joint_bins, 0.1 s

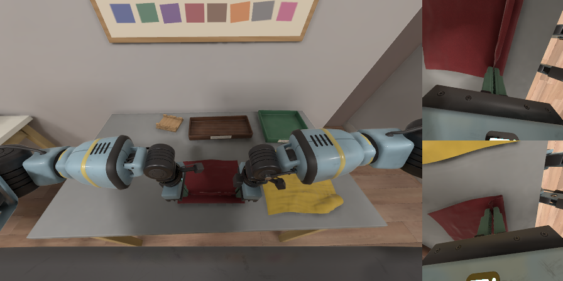R joints 110 36 -110 121 -106 64 -1, 379 -102 37, 0 16 -99, -100 1 0, 7. L joints 96 37 -95 121 70 -75 -6, 379 97 37, 0 -16 -99, -100 1 0, 2. Torso joints 423. Base. Head 0 49. Camera 183 0 548, 66 0 -75, 0 -100 0

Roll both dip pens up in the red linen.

127 127 127 124 128 126 125 18 127 127 127 124 128 130 125 3 128 128 128 128 128 128
